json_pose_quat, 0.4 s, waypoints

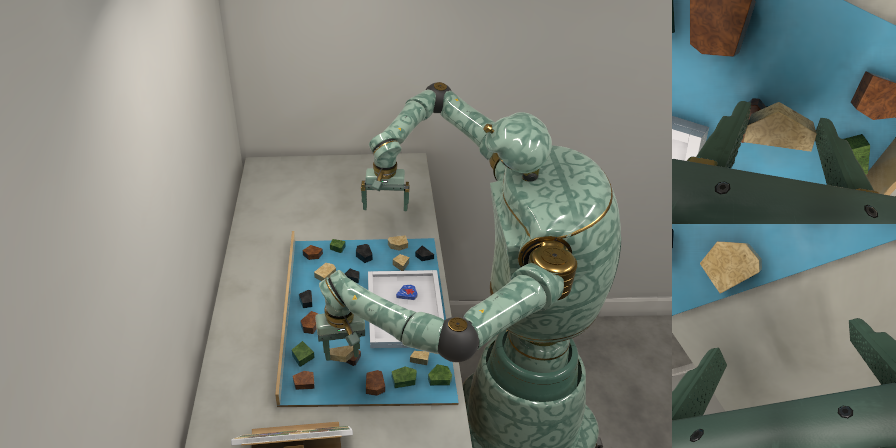R 447 -252 105, -1 -1 -100, 100 -9 -1, 110. L 573 292 70, 0 0 -100, 99 14 0, 58. Base. Camera 518 1443 1379, 4 -78 -62, -100 -2 -4
{"right": {"position": [0.447, -0.252, 0.105], "rotation": [0.000, -0.737, -0.676, 0.004], "gripper": 0.110}, "left": {"position": [0.573, 0.292, 0.070], "rotation": [0.001, -0.655, -0.755, 0.000], "gripper": 0.058}, "base": [0.000, 0.000, 0.000]}

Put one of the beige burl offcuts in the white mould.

{"left": {"position": [0.515, 0.139, 0.070], "rotation": [0.002, -0.694, -0.720, 0.000], "gripper": 0.054}}
